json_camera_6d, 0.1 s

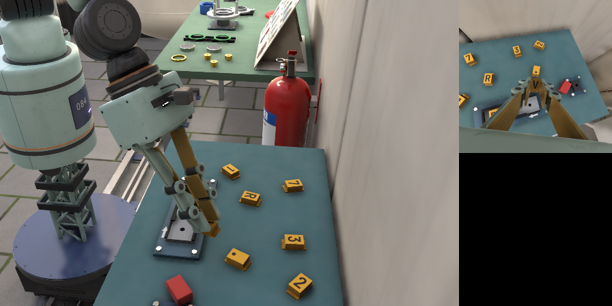R -46 106 708, 42 87 26, -49 46 -74, 22. Base. Camera 562, 0 -83 -55
{"arm": {"position": [-0.046, 0.106, 0.708], "rotation": [0.768, -0.180, -0.615, -0.488, 0.458, -0.743], "gripper": 0.022}, "base": [0.000, 0.000, 0.000]}

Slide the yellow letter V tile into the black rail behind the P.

{"arm": {"position": [-0.067, 0.116, 0.703], "rotation": [0.822, -0.227, -0.522, -0.360, 0.503, -0.786], "gripper": 0.012}, "base": [0.000, 0.000, 0.000]}
